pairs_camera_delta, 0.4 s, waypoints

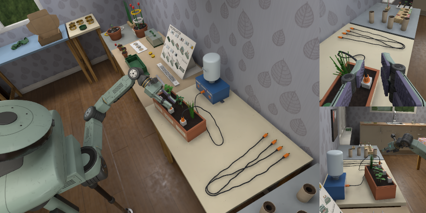R 56 -20 1044, 75 65 -14, -63 64 -44, 28. Base. Camera 1001, -20 -68 -71

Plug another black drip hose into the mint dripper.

position x=+43 y=-27 z=-16 rotation rx=+26.4 ry=-1.7 rz=+24.5 | base forward=+0 left=+0 turn_left=+0.0
